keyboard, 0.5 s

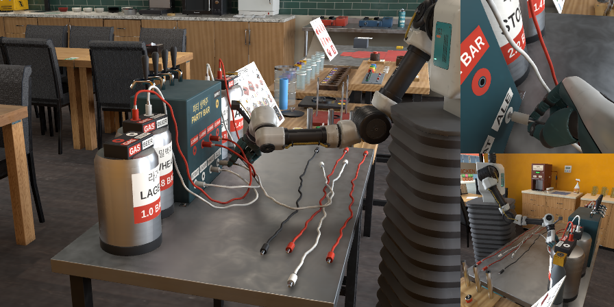R 2 581 1764, -61 79 6, 33 18 93, 0, tips 14 38 124, 16 55 125, 6 45 63, -10 43 56, -22 42 51. Base. Camera 630, 0 30 95, 100 0 0

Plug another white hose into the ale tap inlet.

> a3 r1 w1 e1
